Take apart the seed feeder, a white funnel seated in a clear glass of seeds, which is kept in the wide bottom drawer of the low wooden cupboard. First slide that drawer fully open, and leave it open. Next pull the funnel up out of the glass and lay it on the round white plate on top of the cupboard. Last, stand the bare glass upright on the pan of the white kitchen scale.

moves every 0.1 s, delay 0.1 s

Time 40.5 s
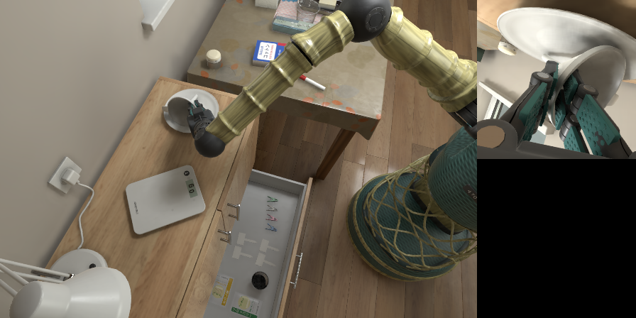C562 R462693401471546584406506465010e572607400

hold
hold
hold
hold
hold
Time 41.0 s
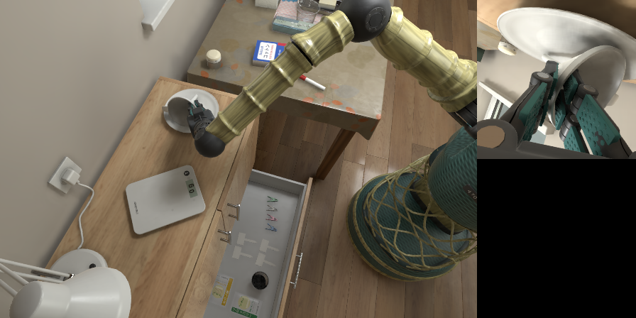C562 R462693401471546584406506465010e572607400

hold
hold
hold
hold
hold
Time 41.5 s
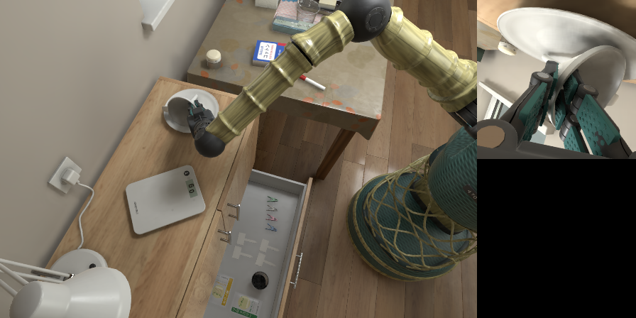C562 R462693401471546584406506465010e572607400

hold
hold
hold
hold
hold
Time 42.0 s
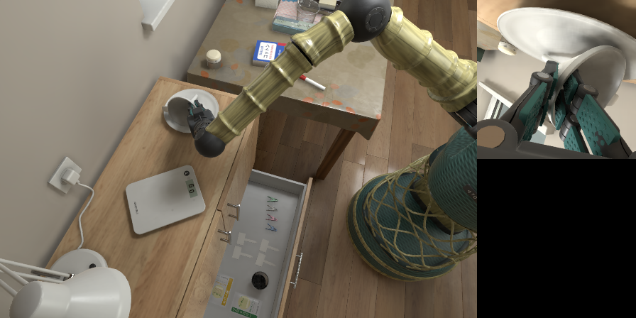C562 R462693401471546584406506465010e572607400

hold
hold
hold
hold
hold
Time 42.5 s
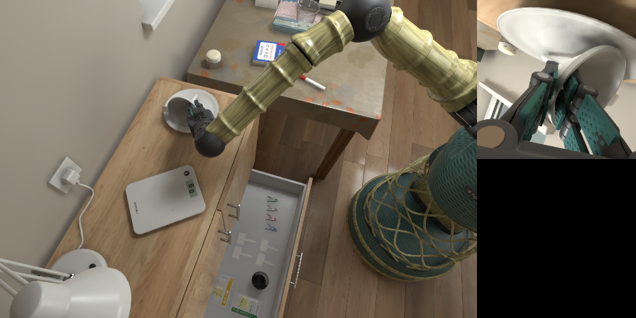C562 R462693401471546584406506465010e572607400

hold
hold
hold
hold
hold
